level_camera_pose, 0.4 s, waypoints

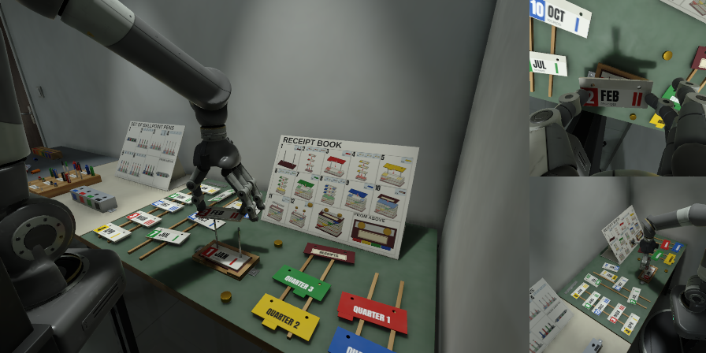R -120 301 606, 1 100 0, 96 -1 -27, 94, tips 0 -61 176, 30 95 176, 0 57 178, -30 95 176. Base. Camera 449, -1 35 94, 100 3 0
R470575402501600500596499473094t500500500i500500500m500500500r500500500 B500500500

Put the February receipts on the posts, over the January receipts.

R471577393500600499585499447079t500514499m500478498
